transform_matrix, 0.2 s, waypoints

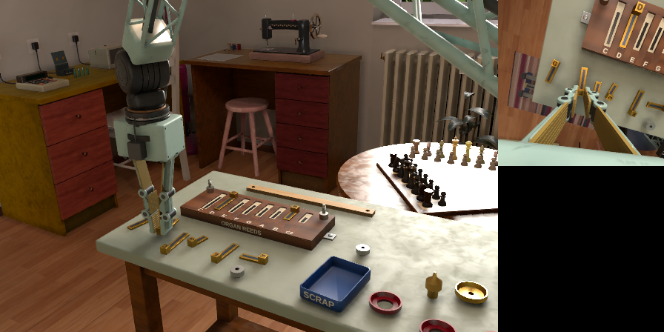R 860 -344 801, 0 0 -100, -99 -17 0, 15. Base. Camera 147 381 1326, 51 -78 -37, -85 -53 -4
matrix: 0.167 -0.986 0.001 0.860 -0.986 -0.167 0.003 -0.344 -0.003 -0.002 -1.000 0.801; gripper: 0.015
base: 0.000 0.000 0.000

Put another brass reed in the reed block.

matrix: 0.409 -0.913 0.001 0.851 -0.913 -0.409 0.003 -0.359 -0.003 -0.002 -1.000 0.827; gripper: 0.008
